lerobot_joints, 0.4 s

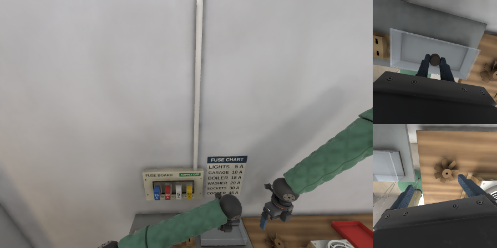R joints -27 128 -25 135 75 -27 55, 413 -527 1025, 0 0 -100, 0 -100 0, 110. L joints 45 -2 -80 106 34 -107 77, 485 -307 975, 20 -5 -98, -26 -97 0, 25. Torso joints 868. Camera 151 -34 1667, 90 -25 -35, -27 -96 0
{"right_j1.pos": -27.0, "right_j2.pos": 127.6, "right_j3.pos": -24.9, "right_j4.pos": 134.7, "right_j5.pos": 75.3, "right_j6.pos": -27.5, "right_j7.pos": 54.6, "right_grip.pos": 100, "left_j1.pos": 45.0, "left_j2.pos": -1.7, "left_j3.pos": -80.0, "left_j4.pos": 106.0, "left_j5.pos": 34.3, "left_j6.pos": -106.9, "left_j7.pos": 76.7, "left_grip.pos": 23, "t1.pos": 867.5}

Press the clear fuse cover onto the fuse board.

{"right_j1.pos": -27.0, "right_j2.pos": 127.5, "right_j3.pos": -24.9, "right_j4.pos": 134.7, "right_j5.pos": 75.2, "right_j6.pos": -27.5, "right_j7.pos": 54.7, "right_grip.pos": 100, "left_j1.pos": 46.4, "left_j2.pos": -1.7, "left_j3.pos": -80.6, "left_j4.pos": 106.3, "left_j5.pos": 35.8, "left_j6.pos": -106.9, "left_j7.pos": 78.0, "left_grip.pos": 0, "t1.pos": 868.0}
